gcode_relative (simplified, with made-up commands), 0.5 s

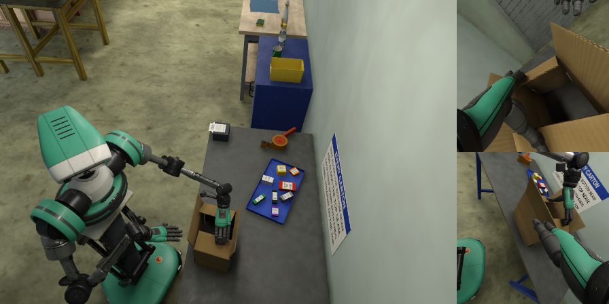R 300 -15 1061, -7 -9 -99, 58 81 -11, 30, tips 55 104 75, 26 144 97, 4 154 102, -18 145 97, -40 123 85. L 518 188 997, 4 -2 -100, -33 94 -4, 96, tips 14 38 105, 21 -131 106, 4 -132 106, -13 -131 104, -30 -124 85. Base. Camera 818 -488 2457, -24 60 -76, 91 41 3

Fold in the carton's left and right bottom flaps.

T1 G91 G1 X-10.5 Y13.8 Z-3.2 A0.0 B0.0 C-2.4 S30.0
T2 G91 G1 X0.0 Y0.0 Z0.0 A0.3 B-0.1 C0.0 S96.0
T2 M100 (thumb) 1.3 -1.5 0.5
T2 M100 (index) -0.6 1.3 0.8
T2 M100 (middle) 0.2 2.4 1.1
M100 (base) 0.1 -0.1 0.0
